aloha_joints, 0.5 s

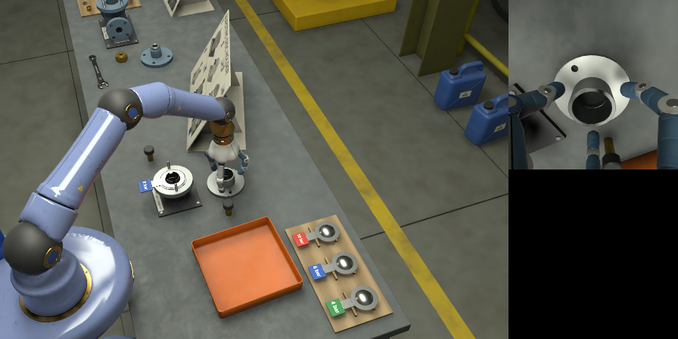R joints -43 60 -18 69 19 53 80, 552 312 43, 0 -1 -100, 52 -86 1, 82, tips 0 -46 145, 39 23 145, -48 27 147. Torso joints 563. Base. Camera 284 -742 1222, 22 65 -73, 95 -32 0
[-0.747, 1.052, -0.322, 1.213, 0.340, 0.930, 1.401, 0.57, 0.000, -0.046, 0.145, 0.039, 0.023, 0.145, -0.048, 0.027, 0.147, 0.563, 0.000, 0.000, 0.000]

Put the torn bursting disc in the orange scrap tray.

[-0.747, 1.058, -0.321, 1.211, 0.340, 0.928, 1.401, 0.52, 0.000, -0.040, 0.146, 0.035, 0.020, 0.146, -0.048, 0.028, 0.146, 0.563, 0.000, 0.000, 0.000]
